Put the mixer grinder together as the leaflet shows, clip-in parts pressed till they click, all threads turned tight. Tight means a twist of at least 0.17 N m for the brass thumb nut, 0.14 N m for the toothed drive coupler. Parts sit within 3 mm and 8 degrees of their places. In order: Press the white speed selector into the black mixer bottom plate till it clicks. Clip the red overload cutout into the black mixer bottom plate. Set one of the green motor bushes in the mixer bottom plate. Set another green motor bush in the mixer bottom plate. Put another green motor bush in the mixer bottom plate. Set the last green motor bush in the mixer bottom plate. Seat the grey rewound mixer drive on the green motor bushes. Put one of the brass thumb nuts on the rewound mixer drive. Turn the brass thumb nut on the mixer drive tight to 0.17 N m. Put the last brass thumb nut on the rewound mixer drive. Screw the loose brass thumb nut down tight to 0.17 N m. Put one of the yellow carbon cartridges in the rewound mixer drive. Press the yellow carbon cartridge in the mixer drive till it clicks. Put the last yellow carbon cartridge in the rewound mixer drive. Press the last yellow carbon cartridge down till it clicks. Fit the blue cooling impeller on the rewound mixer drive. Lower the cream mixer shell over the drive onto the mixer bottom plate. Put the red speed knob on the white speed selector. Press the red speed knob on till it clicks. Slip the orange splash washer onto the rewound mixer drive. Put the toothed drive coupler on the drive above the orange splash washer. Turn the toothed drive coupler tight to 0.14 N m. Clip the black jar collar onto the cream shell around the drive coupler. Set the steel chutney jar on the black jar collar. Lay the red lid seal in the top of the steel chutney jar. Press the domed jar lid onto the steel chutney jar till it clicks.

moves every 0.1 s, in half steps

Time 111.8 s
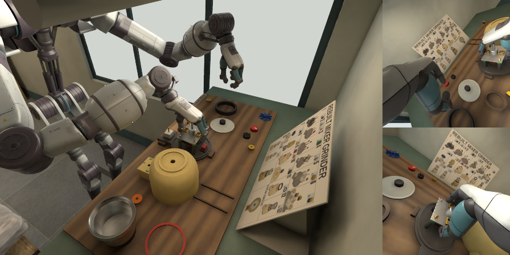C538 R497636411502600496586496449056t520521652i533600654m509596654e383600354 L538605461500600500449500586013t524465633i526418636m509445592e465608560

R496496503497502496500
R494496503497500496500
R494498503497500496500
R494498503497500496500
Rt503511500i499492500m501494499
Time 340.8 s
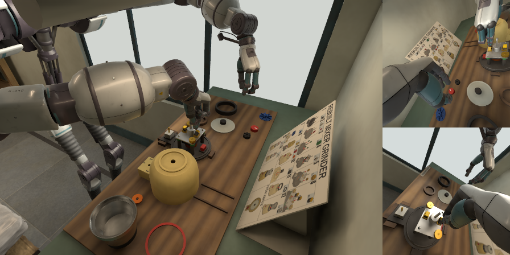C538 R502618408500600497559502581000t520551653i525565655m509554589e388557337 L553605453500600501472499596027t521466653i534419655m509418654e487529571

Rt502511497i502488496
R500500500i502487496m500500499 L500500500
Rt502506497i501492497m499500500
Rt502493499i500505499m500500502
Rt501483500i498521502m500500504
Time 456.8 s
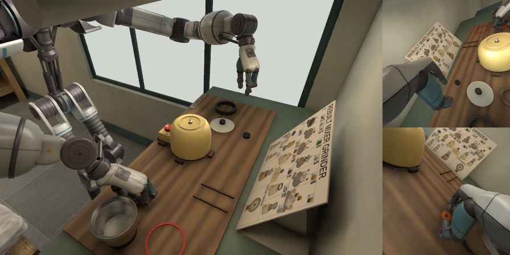C538 R453651348499600500599501485014t524533633i526581635m509554593e334539316 L553605454500600500472500596025t521474653i522411655m509446592e481576566

Rt500502499i500498499m500499496
R500490500t501503499i501497499
R500474500t501504499i501496499m500500496
R504452505i501495498m500500496
R508432511t500505498i501494498m500500496e493464501
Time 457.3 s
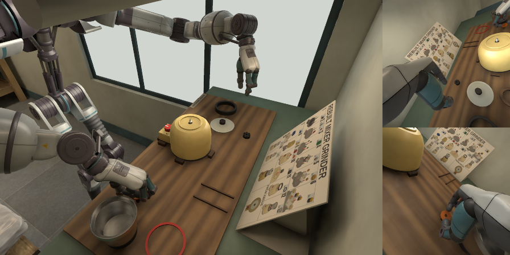C538 R454644349499600500599501485013t525534633i526580635m509554587e333537316 L553605453500600500472500596025t521474653i522411655m509446592e481576566

R519416524m500500496e503456502
R529408539500500500500t500506498i501494498m500500496e519454504
R539414556m500500496e538460505
R549418569e552462509
R557426578m500501497e567464512
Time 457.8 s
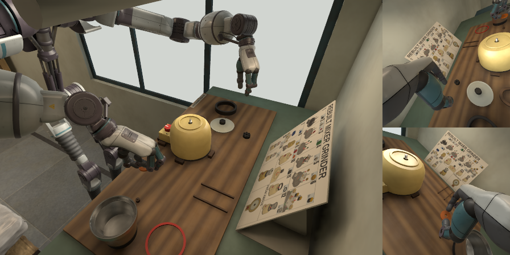C538 R462623361499600500599501485013t525534634i526580636m509554581e338526317 L553605453500600500472500596025t521474653i522411655m509446592e481576566

R560436586e580466517
R561452591e590476520
R566454592m500501499e593476527
R566468594e599480532
R567476597500502500500e604480540
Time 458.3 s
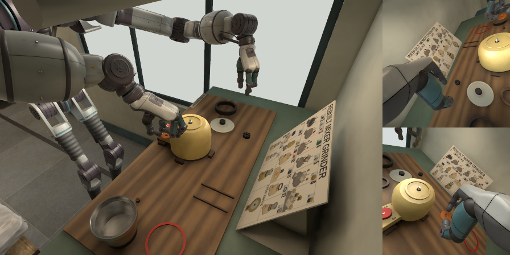C538 R478611384499600500599501485014t525534634i526580636m509555579e360519323 L553605453500600500472500596025t521474653i522411655m509446592e481576566

R566486599e605490542
R567488597e599498544
R562498590e593502547
R555506579e582506546
R542518560e564510538
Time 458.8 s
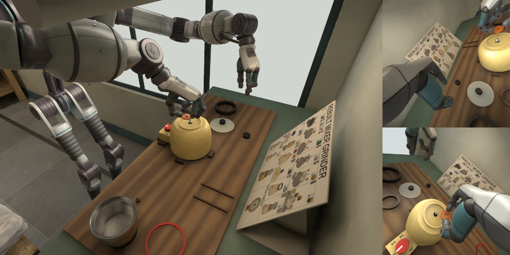C538 R493611406498600499599502484014t525534634i526580636m509555579e385518334 L553605454500600500472500596025t521474653i522411655m509446592e481575566

R526528540
R515520522
R505512507
hold
hold
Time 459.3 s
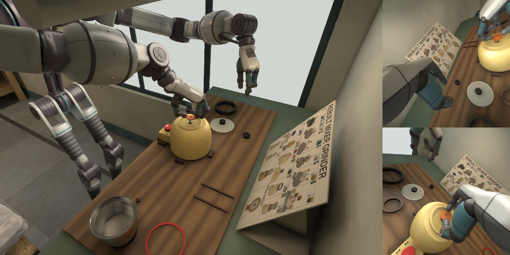C538 R496615410499600500599501484014t525534634i526580636m509555579e391521338 L553605453500600500472500596025t521474653i522411655m509446592e481576566

R500500500
hold
hold
R499502497504500500500
R497504494507500499500
R498508492
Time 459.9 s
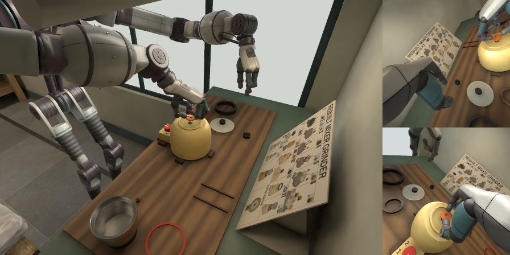C538 R496615410499600502599502484014t525534634i526580636m509555579e390522337 L553605454500600500472500596025t521474653i522411655m509446592e481576566

R499508497
R500510500
R501512503
hold
R500504500
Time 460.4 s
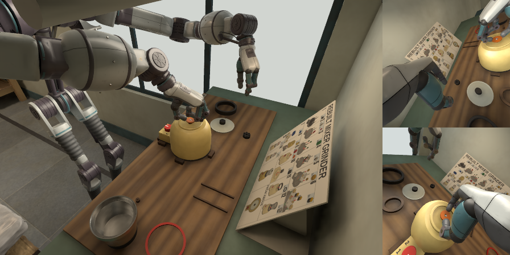C538 R496617410499600503599501484014t524534634i526580635m509555579e390524337 L553605454500600500472500596025t521474653i522411655m509446592e481576566

hold
Rt501504498i500496498
Rt501502499i500497499m500500501
R500504500m500500503
R500512500
